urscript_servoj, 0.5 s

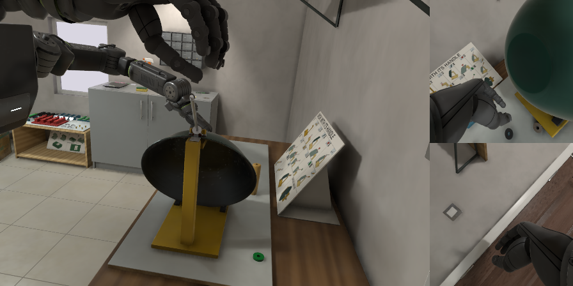R joints 69 55 -34 113 39 -73 40, 602 -280 509, 63 0 -78, 78 0 63, 10, tips 13 28 104, 17 51 106, 3 51 105, -10 51 102, -23 53 92. L joints 54 83 -68 108 75 -42 24, 491 373 176, -3 -13 -99, -99 12 2, 6, tips 12 -26 105, 13 -52 106, 5 -37 63, -8 -34 55, -18 -33 50. Torso joints 784. Base. Camera 654 -575 538, -11 94 -33, 99 15 8
servoj([1.1964, 0.9536, -0.5863, 1.9648, 0.6777, -1.2725, 0.6895]) # right
rq_move(222) # right
set_thumb([0.013, 0.028, 0.104]) # right
set_index([0.017, 0.051, 0.106]) # right
set_middle([0.003, 0.051, 0.105]) # right
set_ring([-0.010, 0.051, 0.102]) # right
set_little([-0.023, 0.053, 0.092]) # right
servoj([0.9427, 1.4466, -1.1852, 1.8782, 1.3015, -0.7315, 0.4236]) # left
rq_move(236) # left
set_thumb([0.012, -0.026, 0.105]) # left
set_index([0.013, -0.052, 0.106]) # left
set_middle([0.005, -0.037, 0.063]) # left
set_ring([-0.008, -0.034, 0.055]) # left
set_little([-0.018, -0.033, 0.050]) # left
set_torso([0.784])
set_base([0.000, 0.000, 0.0000])

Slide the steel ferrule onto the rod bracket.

rq_move(223) # right
servoj([0.7261, 1.3679, -1.2773, 1.7389, 1.3764, -0.3444, 0.4605]) # left
rq_move(183) # left
set_thumb([0.012, -0.015, 0.104]) # left
set_index([0.013, -0.063, 0.105]) # left
set_ring([-0.009, -0.034, 0.055]) # left
set_little([-0.017, -0.033, 0.050]) # left
set_base([0.000, 0.000, 0.0001])
